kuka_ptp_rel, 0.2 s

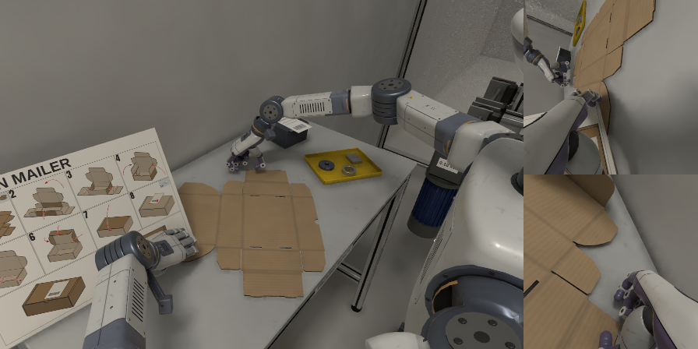R joints 86 42 -105 59 106 -48 -21, 684 -311 16, -15 -10 -98, 82 55 -18, 28, tips 16 17 107, 16 77 107, 6 43 74, -10 41 66, -22 39 59. L joints 72 44 -86 86 104 -43 -80, 614 130 17, 44 -8 -90, 18 98 0, 96, tips 15 36 106, 21 -129 107, 4 -130 108, -13 -131 104, -31 -125 83. Torso joints 688. Base. Camera 171 491 675, 41 -71 -57, -84 -54 7

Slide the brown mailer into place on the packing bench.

R: PTP_REL {A1 -1.43, A2 -0.62, A3 0.34, A4 -1.11, A5 -0.04, A6 0.81, A7 -0.64}
R: GRIP(28.3)
L: PTP_REL {A1 -0.70, A2 -1.23, A3 0.73, A4 -2.64, A5 0.97, A6 -0.23, A7 -1.93}
